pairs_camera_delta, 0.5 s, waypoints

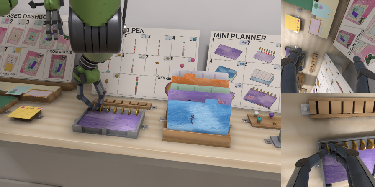R -163 41 1008, 14 91 40, 98 -7 -18, 0, tips 0 -7 143, 12 8 146, -12 8 146. L -323 -231 1120, 6 94 33, -5 -32 94, 126, tips 0 75 145, 12 -74 147, -12 -74 147. Base. Camera 434, 3 -94 -35

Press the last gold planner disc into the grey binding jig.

R: position x=+1 y=-4 z=-2 rotation rx=+0.1 ry=+0.0 rz=+0.0 thumb thumb_x=+0 thumb_y=+26 thumb_z=-16 index index_x=+0 index_y=-24 index_z=-13 middle middle_x=+0 middle_y=-23 middle_z=-12 | L: position x=+0 y=+0 z=-1 rotation rx=+0.1 ry=+0.0 rz=+0.0 | base forward=+0 left=+0 turn_left=+0.0
